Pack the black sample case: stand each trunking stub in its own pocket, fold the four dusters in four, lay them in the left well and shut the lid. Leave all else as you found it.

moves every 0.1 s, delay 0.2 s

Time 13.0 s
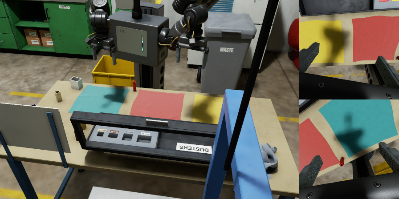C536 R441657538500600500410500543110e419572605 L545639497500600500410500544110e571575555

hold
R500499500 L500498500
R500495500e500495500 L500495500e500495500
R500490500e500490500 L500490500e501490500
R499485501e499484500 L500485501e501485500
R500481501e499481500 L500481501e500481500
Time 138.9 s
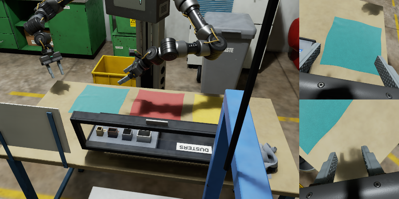C536 R369692556527592472430499429046e340623632 L463674523425565512516500599102e573633528

R521512472502485508500e519493454 L492528491495498482500
R520511472502485508497e521490454 L492528492495498482496
R519511471502485508500e526492454 L492527492495499482500
R520511471502485508500e530495457 L492527491495499482496e454494487
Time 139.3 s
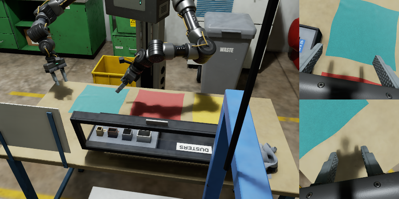C536 R377697544522596480447494416042e348621614 L459686519443582506514503599094e557634522

R520511471502486508500e533495458 L492527491495499482500e453489486
R520512471502486508500 L492526491495499482496e452487487
R519512472502486508500 L492526492496499483500e451487491
R517513475502487508497 L493525492496499484496e451486494
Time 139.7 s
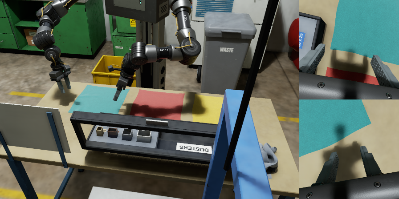C536 R385702532514598486466492406043e362618596 L456697516465594500514506599086e538631516

R512516480503491507500 L495525493498499485500e455488498
R507519486504494506500 L497524493500500487496e459490501
R503518491504497505500 L499520494501500490500e470495503
R502519498505500503500 L499515496502500493496
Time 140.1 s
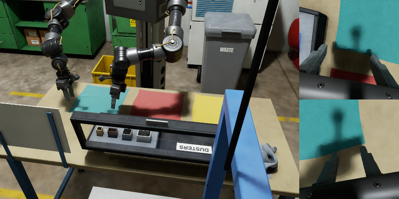C536 R391708523507600493483494402040e381617582 L453708512487599496515506599078e519626515

R501518501505501503500e557503482 L500513498502500495500
R499510494501501503500e549503488 L500511498502500496496
R497504491500500503500e530503494 L500510499501500496500
R498503497501499502500e513503499 L499506499501500497496
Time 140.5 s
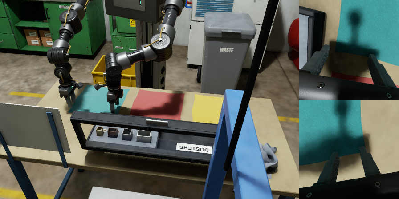C536 R392716522502600499484499401040e402618575 L453715510497600499515502599070e511626517

R498504503502500501500e502502500
L499500500500500500496
hold
L501500500500500500496
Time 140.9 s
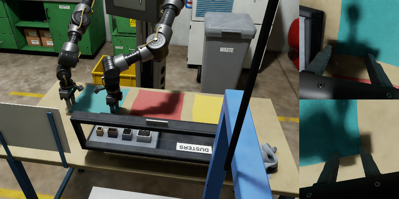C536 R392717520500600500484500401040e405619575 L452717510500600500515500599062e508627518

hold
L500500501500500500496
hold
L499499500500500500496
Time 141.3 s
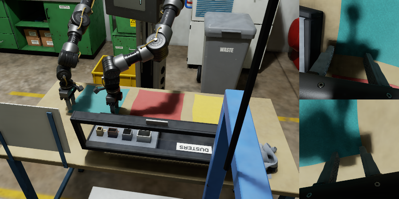C536 R392717520500600500484500401040e405619575 L453717510500600500515500599054e508627518

R499500501 L500500500
L500500501500500500496
L500500501
L499500500500500500496
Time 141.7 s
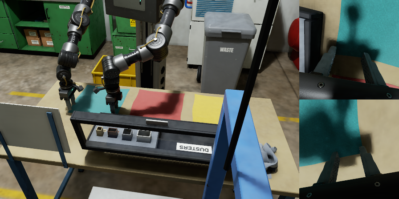C536 R391717520500600500484500401040e405619575 L453717510500600500515500599046e508627518

hold
hold
R500501500
R500505500e501505500 L500504500e501504500
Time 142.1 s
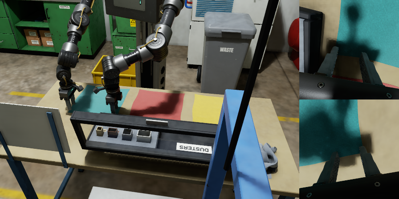C536 R391717520500600500484500401040e405619575 L452717510500600500515500599042e508627518

R500510500e500510500 L500510500e501510500
R500512500e500512500 L500513501e501513500
R500508499e500508500 L500508500e501508499
hold
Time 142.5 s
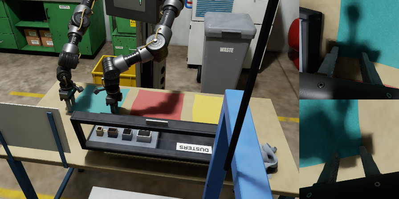C536 R391720520500600500484500401040e405623575 L452720510500600500515500599042e508630518

hold
hold
R500500501
hold
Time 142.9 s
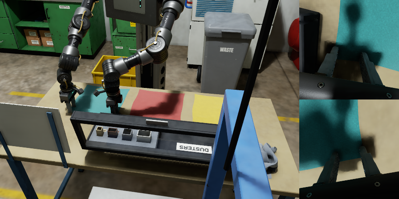C536 R391721520500600500484500401040e405623575 L452721510500600500515500599042e508631518

L500501500
R500501501 L500502501
R501502502 L501502502
R501503502 L501502501500500500497
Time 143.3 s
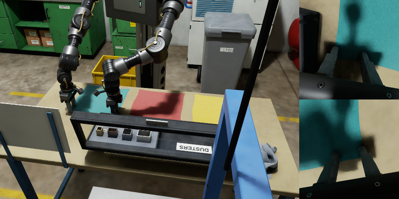C536 R391721520500600500484500401040e405623575 L452722510500600500515500599042e508631518

R501504501 L501503500500500500496
L500503500500500500508
hold
R501503501
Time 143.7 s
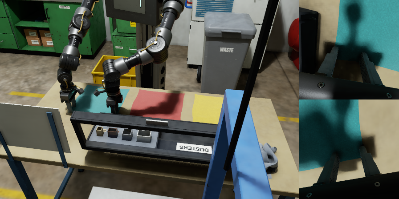C536 R391722520500600500484500401039e405624575 L453722510500600500515500599038e508631518

R501503501500499500497 L500503500500500500496
R501503502 L500503501
R501503503501500500492 L501503502500500500496
R500503503 L501503502
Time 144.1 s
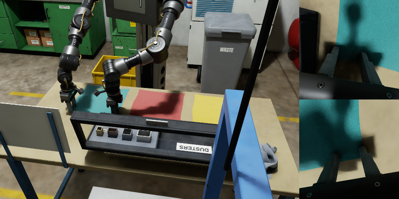C536 R392722521500600500485500401037e404623575 L452722511500600500515500599036e508631518

R501503503500500500497 L501503502500500500497
L501503503
R501503504500500499495 L500503503500500499495
R500503504 L500503503
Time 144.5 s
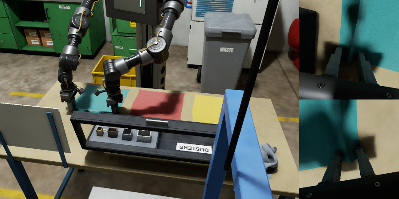C536 R392722521499600500484499401029e402623575 L453722511499600500515500599029e509631518

R500503503501500500497 L501503502500500500497
R500503503 L501503503
R501503503500500500495 L501503503500500500496
R501503504 L501504503
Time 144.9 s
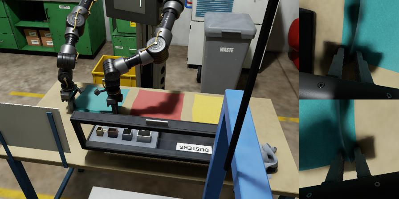C536 R392722522500600500484500401021e400622576 L453722512500600500515500599020e509632518

R500503504500499500496 L500503503500500499496
R500503504 L501503503
R500503503501500500494 L501503503501500500494
R501503504501500499494 L502504504501500500494
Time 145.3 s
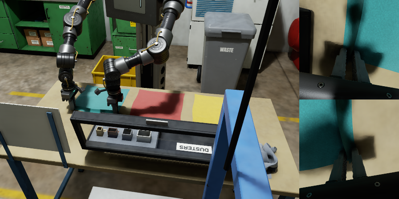C536 R392722524499600499485499401012e395621577 L453722513500600499515500599012e509632518

R501503504 L501503504500500500495
R501503504500500500500 L501503504
L501504502
hold
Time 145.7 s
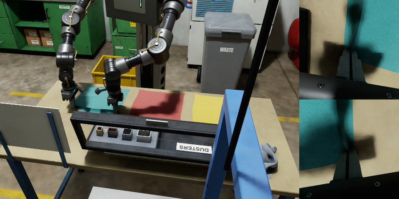C536 R392722525500600500485500401002e392621577 L453722515500600500515500599002e510632518

hold
hold
R500500502499500500500 L501500502
R501495504498500500500 L502495504498500500500e503495496
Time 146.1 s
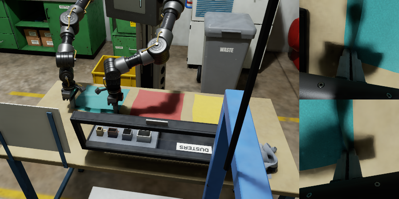C536 R392722525500600500485500401002e392621577 L453722515500600500515500599002e510632518

R500489506496500500500 L501489506496501501500e504490493
R501484508495500500500 L501483508495501501500e502485491
R502482510495500500500 L502482510495500500500e500483491
R503482511494500501500 L503483511495500500500e498483492
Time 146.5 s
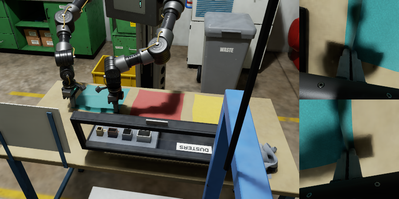C536 R393719527499600496484496401002e379617582 L453719516499600496516504599002e511629516

R503484512494500501500 L503485512494500501500e497483493
R503485512494500501500 L503486512494500501500e494483495
R503487514494500500500 L503487514494500501500e491484496
R503489515494500500500 L503488515494500501500e488484497
